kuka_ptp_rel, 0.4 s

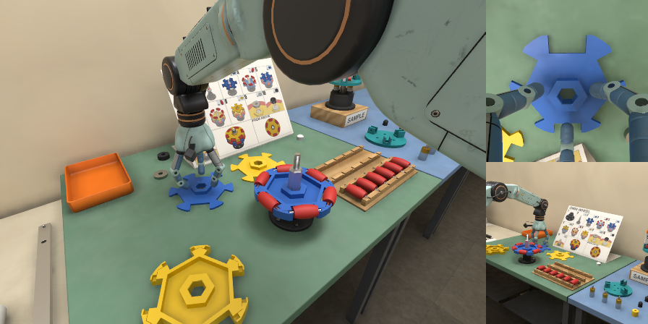R joints 8 54 48 2 69 -29, 643 -95 38, -1 1 -100, 94 35 -1, 62, tips 0 -39 146, 34 19 146, -34 19 146. Torso joints 211. Base. Camera 214 167 376, 62 -60 -51, -71 -71 -2

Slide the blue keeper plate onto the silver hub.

PTP_REL {A1 -0.03, A2 1.29, A3 0.29, A4 0.02, A5 -1.58, A6 -0.02}
GRIP(62.1)
